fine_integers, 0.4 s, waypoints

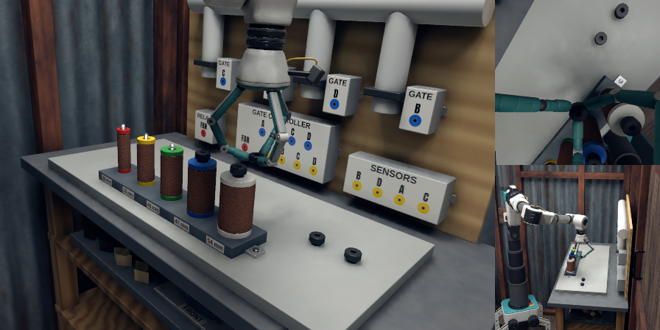R 390 -494 968, 1 -1 -100, -94 34 -1, 21, tips 0 -15 166, 15 9 166, -15 9 167. Base. Camera -221 -640 1196, 91 24 -32, 28 -96 7
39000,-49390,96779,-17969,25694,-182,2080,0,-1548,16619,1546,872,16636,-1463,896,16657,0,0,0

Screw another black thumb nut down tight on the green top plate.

38805,-37990,99779,-25744,17997,28,600,0,-1126,16395,821,439,16261,-758,423,16277,-20,-9,2
